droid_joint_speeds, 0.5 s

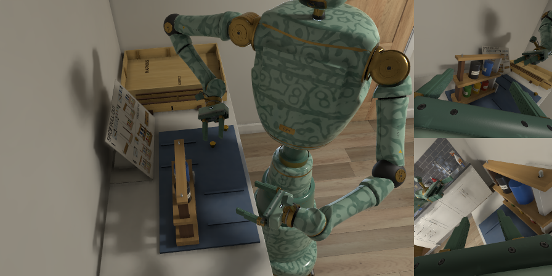R joints 12 84 -85 138 -62 -50 -23, 263 -238 308, 80 47 -37, 32 -86 -39, 54. L joints 32 24 -42 76 -78 71 -110, 454 20 331, 0 -99 -11, -100 0 -1, 110. Torso joints 531. Base. Camera 1071 305 1250, -58 -41 -70, -55 84 -3

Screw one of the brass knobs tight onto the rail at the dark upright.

[-0.63, -0.43, -0.40, -0.24, -0.22, -1.33, 1.07, 0.51, 0.00, 0.00, 0.00, 0.00, 0.00, 0.00, 0.00, 0.00, 0.001, 0.000, 0.000, 0.000]
